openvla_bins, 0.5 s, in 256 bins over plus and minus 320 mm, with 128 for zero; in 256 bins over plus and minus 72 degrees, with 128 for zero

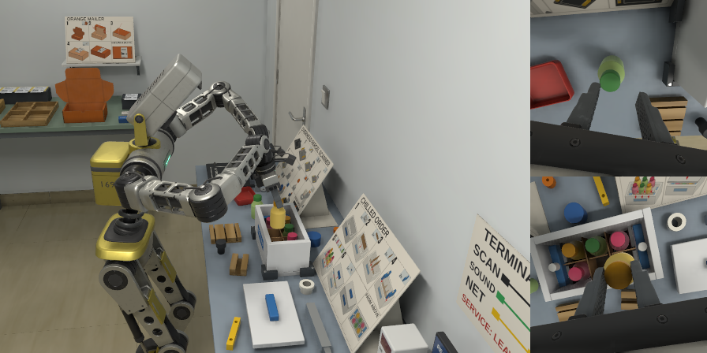R 42 79 1629, 31 83 46, 16 43 -89, 31. L -25 34 1934, 0 90 43, -11 43 -90, 46. Base. Camera 1019, 3 -90 -44

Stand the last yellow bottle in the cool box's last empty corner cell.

128 128 128 128 128 128 0 127 127 132 128 128 129 106 128 128 128
